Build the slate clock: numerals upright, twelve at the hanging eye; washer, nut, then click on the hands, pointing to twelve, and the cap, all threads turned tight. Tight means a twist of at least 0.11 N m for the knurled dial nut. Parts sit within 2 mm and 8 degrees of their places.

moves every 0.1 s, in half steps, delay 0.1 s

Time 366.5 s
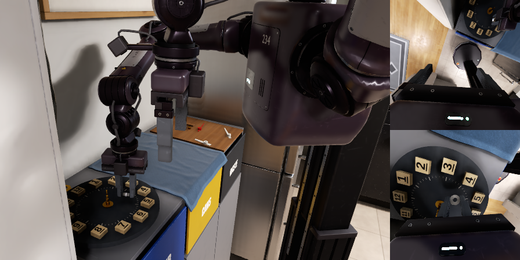C524 R461628418501600504600500493023e473530482 L496559363500600500515500599110e538477302

R506504501534498498500e486472388
R505504503534500498500e497480392
R503502503531500499500e503486401
R503504503526500498500e509490412
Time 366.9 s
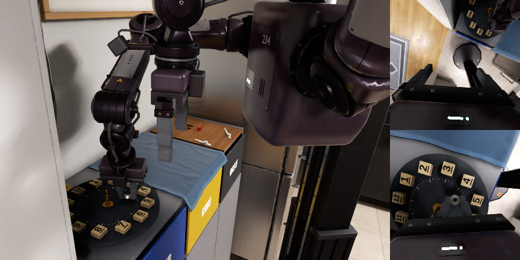C524 R462629418502595530600500493023e471525459 L496559363500600500515500599110e538477302

R503502503516500498500
R500502502508500500500e505494466
R503506503e505492478 Le496498501
R502504502500500500515e503496487
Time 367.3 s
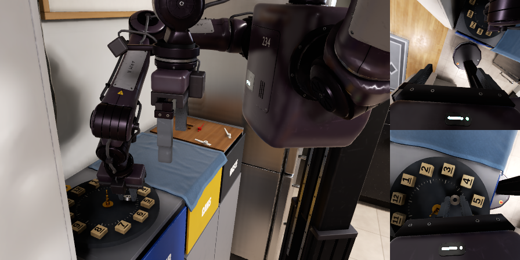C524 R462631419503592538600500493023e473523450 L496559363500600500515500599110e538478302

Re499500494
R502502502
hold
hold
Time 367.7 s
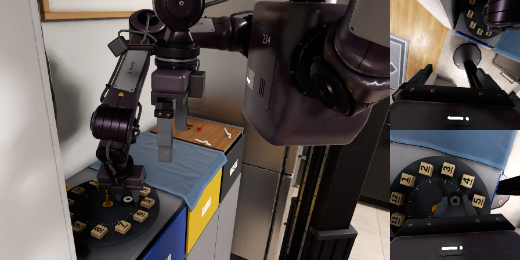C524 R462631418503593538600500493038e473523450 L496559363500600500515500599110e538477302

hold
R503498503498500500500
R502492502490500500500e496482519
R500488500482500502500e494472536
R502484502476500501500
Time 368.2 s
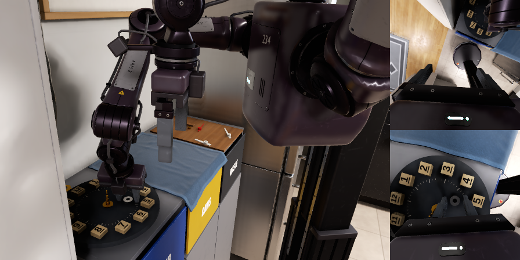C524 R462630418502594533600500493038e472519454 L496559363500600500515500599110e538478302

R502482502472500502500
R502482500472500502500
R502482498471500500500
R502482498474500502500
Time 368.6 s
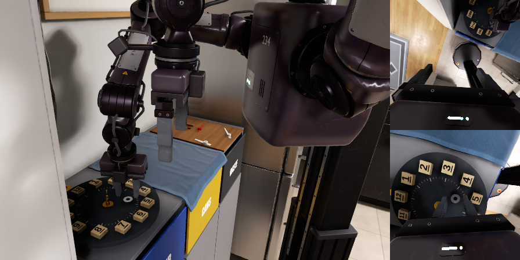C524 R462627418501599516600500493038e471516467 L496559363500600500515500599110e538478302

R502486500480500502500
R502492500488500501500
hold
hold
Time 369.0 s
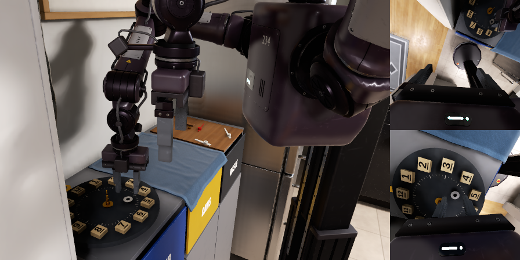C524 R462624417500600500600500493038e472515479 L496559364500600500515500599110e538478302

hold
hold
hold
R503500503
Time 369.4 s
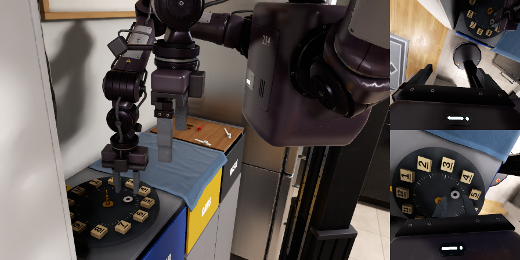C524 R462624417500600500600500493038e472515479 L496559363500600500515500599110e538478302

R503502505
R503500503
hold
hold
R502510500
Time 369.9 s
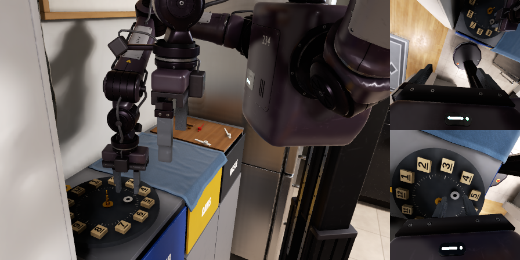C524 R462624418500600500600500493038e472515479 L496559363500600500515500599110e538478302

R502520500
R502522502
R500520502
R502518502
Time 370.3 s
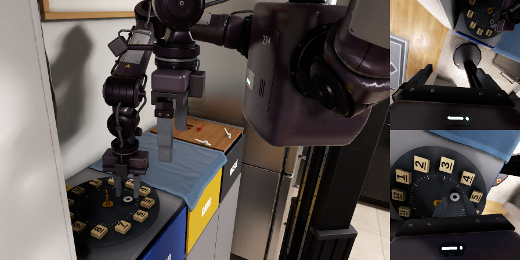C524 R462628417500600500600500493038e472518478 L496559363500600500515500599110e538478302

R502514502
R502510502
R502508502
hold
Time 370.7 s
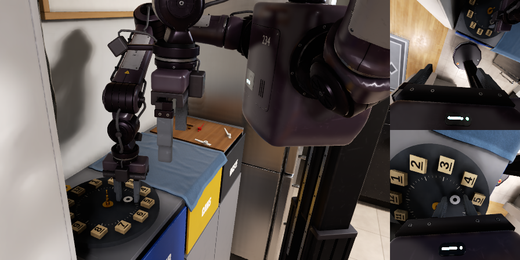C524 R462632417500600500600500493038e472519477 L496559363500600500515500599110e538478302

hold
R502498502500500500476
hold
hold
hold
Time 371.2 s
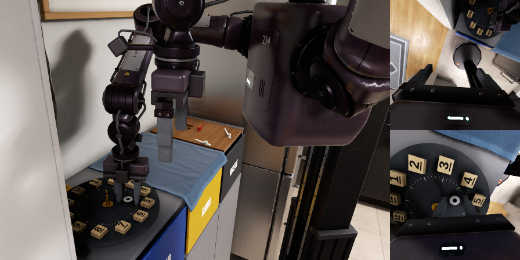C524 R462632418500600500600500493029e472520477 L496559363500600500515500599110e538478302

hold
hold
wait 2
R500484502
R500466502500496500500
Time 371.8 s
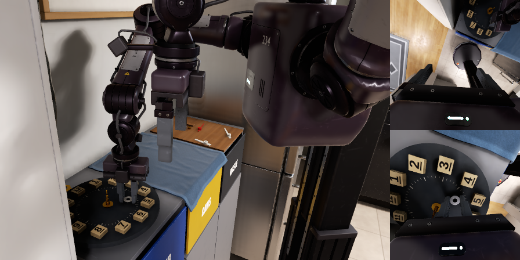C524 R462631418500600500600500493023e472519478 L496559363500600500515500599110e538478302

R502452502500480500500
R500444500500460500500
R485446495500448500500
R469456490500444500500
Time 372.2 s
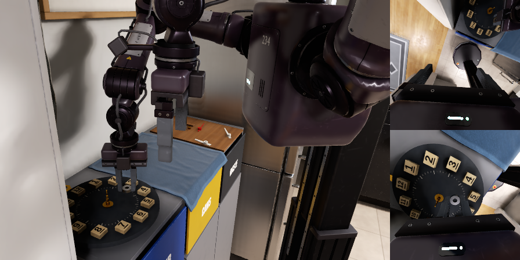C524 R460620417500600500598500520023e473510478 L496559363500600500515500599110e538478302

R456476487500444500500
R450494487500448500500
R461508490500462500500
R478512495500480500500
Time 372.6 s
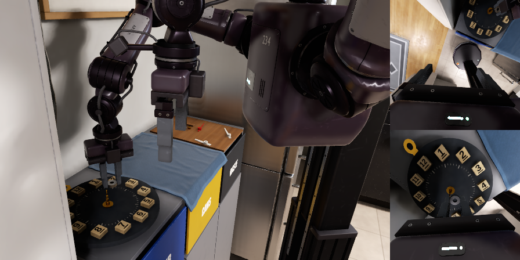C524 R450618414500600500584499555023e473507473 L496559363500600500515500599110e538478302

R494508499500492500500
hold
hold
hold
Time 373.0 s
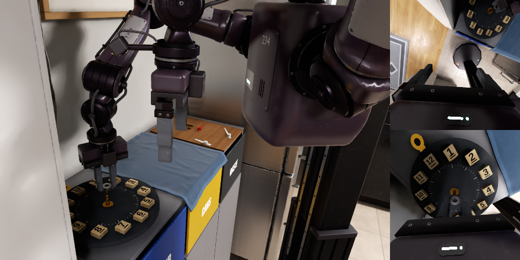C524 R449619414500600501582499558023e473508471 L496559363500600500515500599110e538478302

R500510500
R500522498
R502526498
R502526500
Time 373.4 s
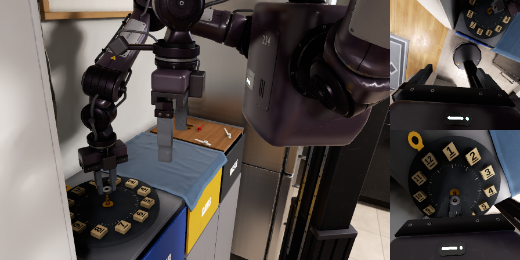C524 R449622413500600501582499557023e472510470 L496559363500600500515500599110e538478302

R502526502
R502522502
R503518503
R503514503
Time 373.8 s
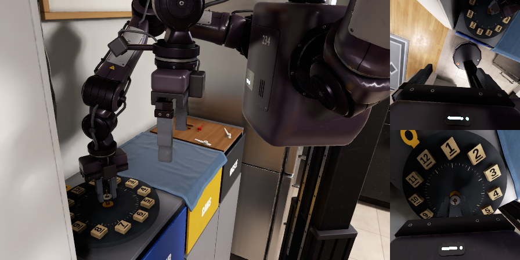C524 R449628413500600501582499557023e472514469 L496559363500600500515500599110e538478302

R502510502
R502506500
R502502502
hold
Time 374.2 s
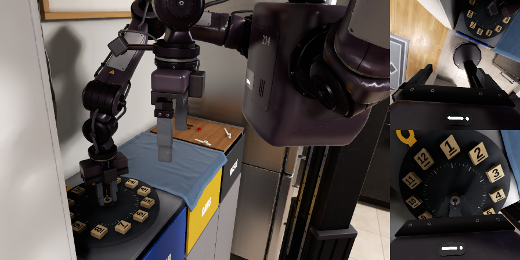C524 R449630413500600501582499557023e472515468 L496559363500600500515500599110e538478302

hold
R502500502
R502504502
hold
R502502502498506500500e500500492
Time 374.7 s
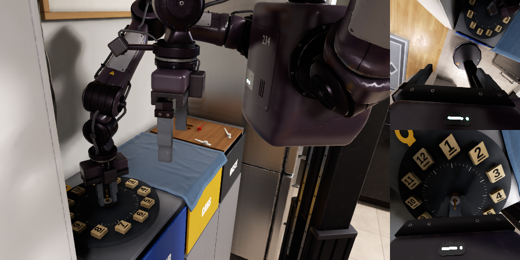C524 R449631413500600501582499557023e471516468 L496559363500600500515500599110e538478302

R502500502498544500500e499510504
R502498502500582500500
R502498502500598500500
R502500502500602500500
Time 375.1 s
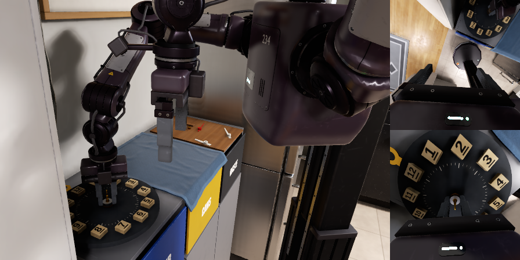C524 R449631413500600500600500509023e471520471 L496559363500600500515500599110e538477302

R502500502500602500500
R500498502500602502500
R500498502500602502500
R502498502500602500500
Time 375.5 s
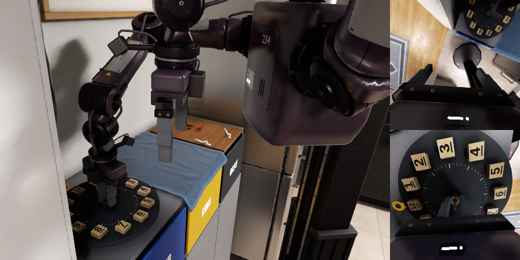C524 R449631413500600500576500435023e471527474 L496559363500600500515500599110e538477302

R502498502500602500500
R500500502500602500500
R502500502500602502500e503522503
R502498502500602502500
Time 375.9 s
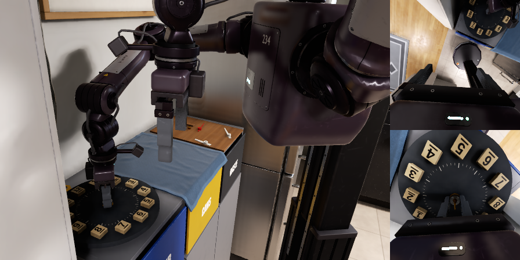C524 R449631413500600500507500400023e472532477 L496559363500600500515500599110e538477302

R500498502500602500500
R503500503500602500500
R502500502500602500500e502510498
R500498502500602500500e499498494
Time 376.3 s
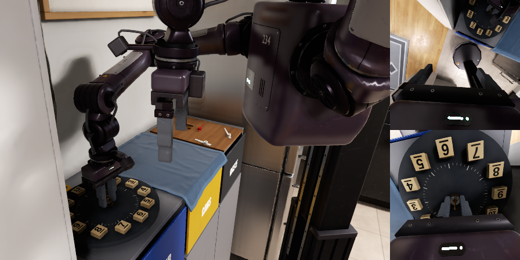C524 R449631413500600500442500419023e473537478 L496559363500600500515500599110e538477302

R500498502500602500500e499498496
R502498502500602502500e499500496
R502498502500602502500e499498494
R502498502500602500500e499500494
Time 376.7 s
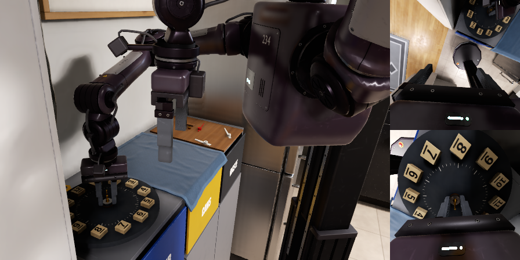C524 R449631413500600500400500494023e473536478 L496559363500600500515500599110e538477302

R502498502500602500500e499498494
R502498502500602500500e502506500
R502498502500602500500e502504498
R503500503500604500500e499498496
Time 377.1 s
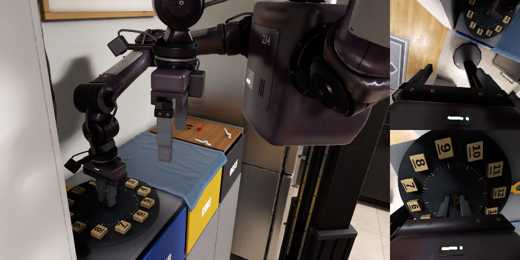C524 R449631413500600500425500566023e473537478 L496559363500600500515500599110e538477302

R502500502500602500500
R502498502500594500500
R503498503500558500500
R502500502498520500500
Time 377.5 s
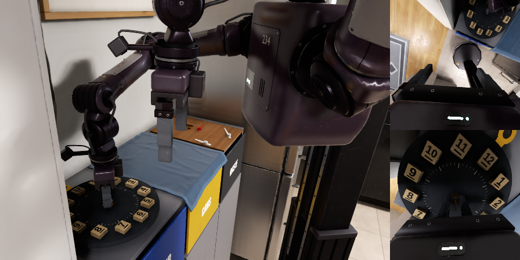C524 R449631413500600500480500598023e473539478 L496559363500600500515500599110e538477302

hold
R502498502500500500500
R502498502500500500511
hold
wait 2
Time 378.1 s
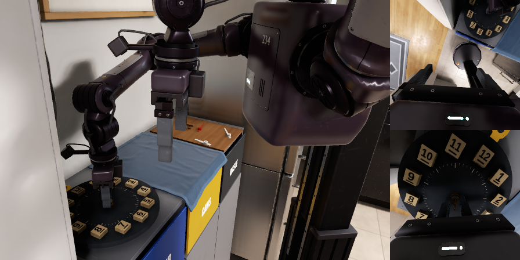C524 R449631413500600500482500598029e474540479 L496559363500600500515500599110e538477302

hold
R502500502
R502502502500492500500
R502502502500456500500
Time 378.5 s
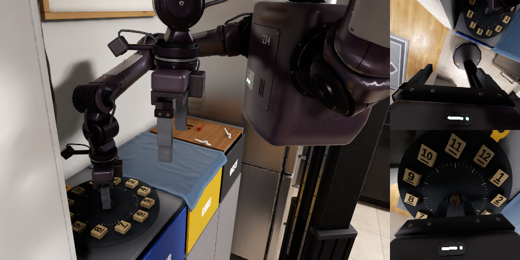C524 R449632413500600500480500598034e474540479 L496559363500600500515500599110e538477302

R502498502500416500500e493476489
R502498502500400500500
R500498502500398502500
R502498502500396500500
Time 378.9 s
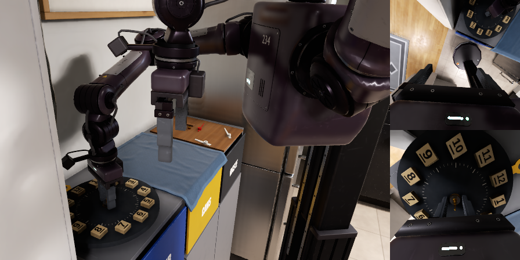C524 R449632413500600500421500561034e472535477 L496559363500600500515500599110e538477302

R502498502500396500500e495472487
R500498502500396500500
R500498502500396500500
R502498502500396500500e497472484
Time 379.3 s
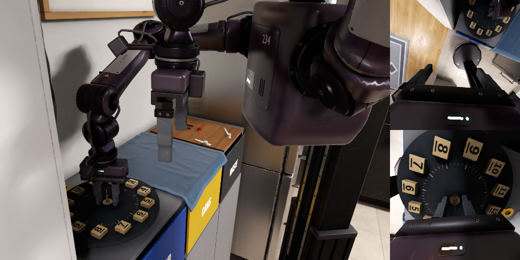C524 R449632413500600501401500485034e472529475 L496559363500600500515500599110e538477302

R502498502500396500500
R502498502500396500500
R502498502500396500500
R502498502498398500500e500468482
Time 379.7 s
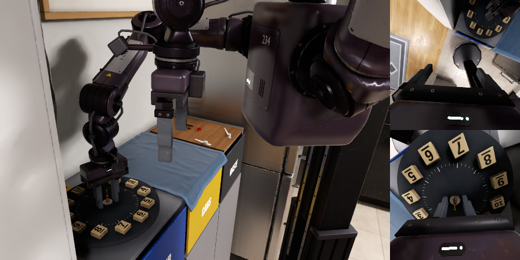C524 R449631413500600501443501418034e471523472 L496559363500600500515500599110e538477302

R502498502498398498500
R500498502500396500500
R500500502500396500500e501488485
R502498502500396500500e501492494
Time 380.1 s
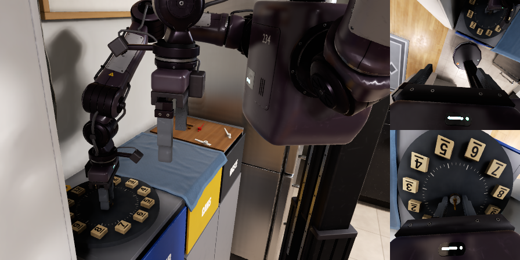C524 R449632413500600500519500402034e471517468 L496559363500600500515500599110e538477302

R503498503500396500500e501498494
R502498502500396500500e500504498
R502500502500396500500e498510502
R500498502500396500500
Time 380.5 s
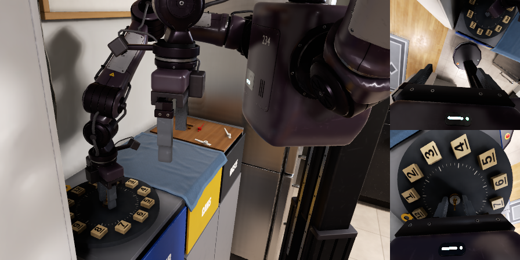C524 R449631413500600500584500445034e471517468 L496559363500600500515500599110e538477302

R503500503500396500500e501498494
R502498502500396500500e499510504
R502498502500404498500
R500498502500442500500
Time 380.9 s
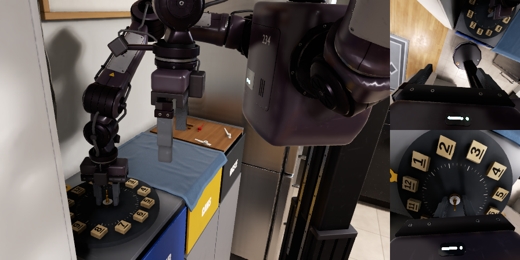C524 R449631413500600500598500520034e471516468 L496558363500600500515500599110e538477302

R502500502500480500500
hold
R502498502498500500480
hold
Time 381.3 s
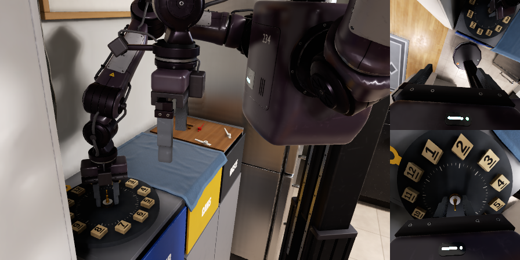C524 R449632413500600500596500529034e471515468 L496559363500600500515500599110e538477302

R503498503500502500500
hold
hold
hold
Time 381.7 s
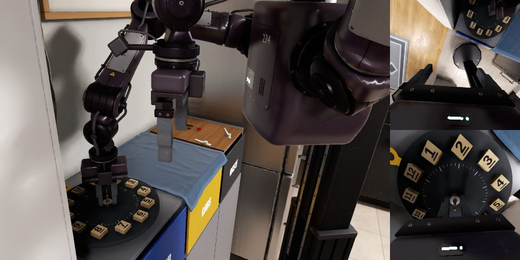C524 R449632413500600500596500528023e471515468 L496559363500600500515500599110e538477302

R502498502500506500500
R502498502500544500500
R502500502500584500500
R502500502500600500500
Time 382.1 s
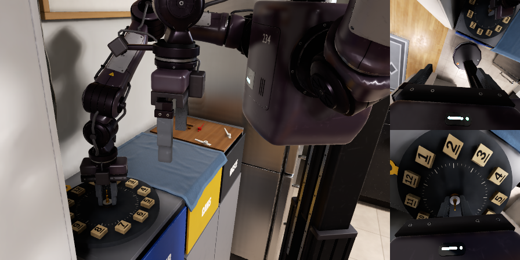C524 R449631413500600500600500495023e471518470 L496559363500600500515500599110e538477302

R502500502500604500500
R502500502500604500500
R502500502500604502500
R500500502500604502500
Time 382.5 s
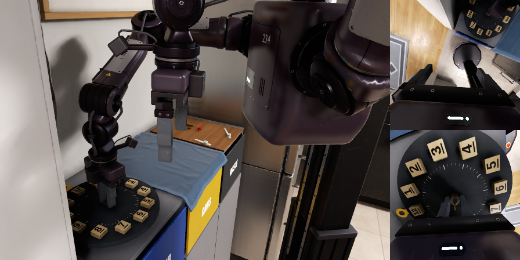C524 R449631413500600500566500425023e471525474 L496559363500600500515500599110e538477302

R500500502500604500500
R502498502500604500500
R502498502500604502500
R500500502500602502500
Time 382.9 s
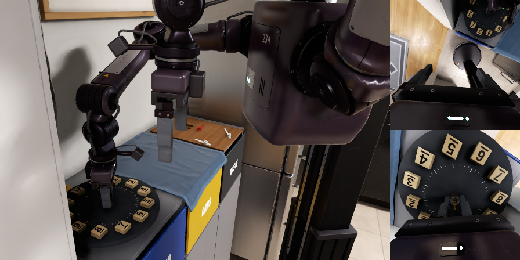C524 R449631413500600500491500400023e472532476 L496559363500600500515500599110e538477302

R502500502500602500500e502520502
R502500502500604500500
R500498502500604500500
R500498502500604500500e502508498
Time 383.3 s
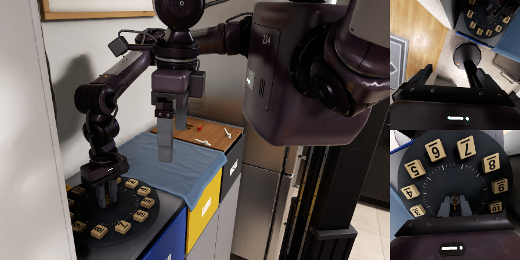C524 R449631413500600500422500437023e473537478 L496559363500600500515500599110e538477302

R502500502500604500500
R500500502500604502500e499498494
R503500503500604500500
R502498502500604500500e499498496
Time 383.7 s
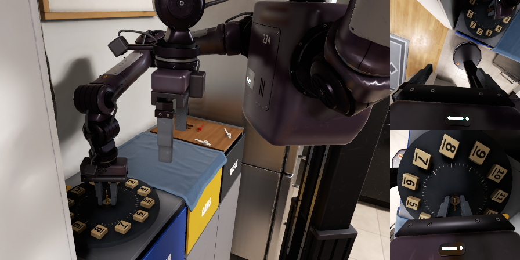C524 R449632413500600500401500512023e473538478 L496559363500600500515500599110e538477302

R502498502500604500500e499498496
R502500502500602500500e499496494
R503500503500604500500e499500496
R502498502500604500500
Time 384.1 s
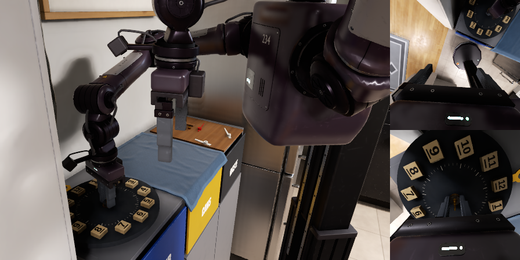C524 R449632413500600500440500580023e473537478 L496559363500600500515500599110e538477302

R502498502500596500500
R503498503500560500500
hold
R502500502500502500500
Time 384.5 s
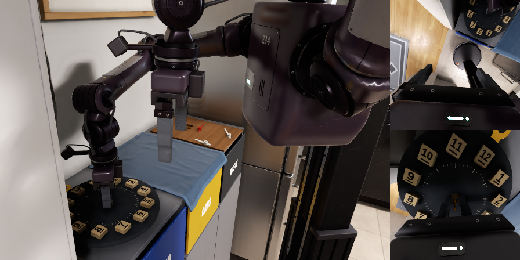C524 R449631413500600500482500598023e474540479 L496559363500600500515500599110e538477302

hold
R502498502500500500511
hold
hold
hold
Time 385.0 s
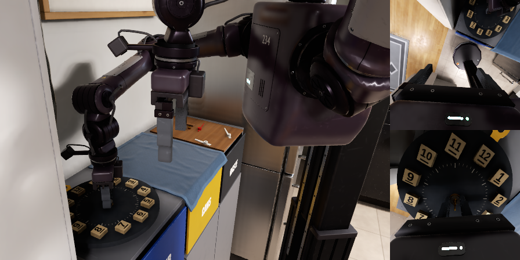C524 R449632413500600500482500598030e474541478 L496559363500600500515500599110e538477302

hold
hold
R502498502500492500500
R502500502500456500500e494474491
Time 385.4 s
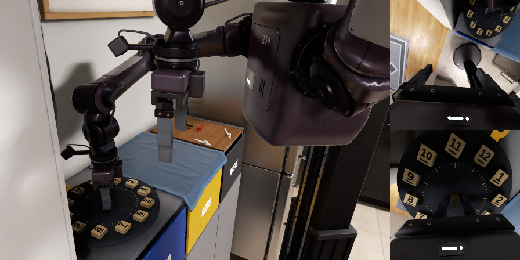C524 R449631413500600500480500598034e474540478 L496559363500600500515500599110e538477302

R502500502500416500500e492460490
R502498502500398500500
R502498502500396500500e496470491
R500498502500398500500
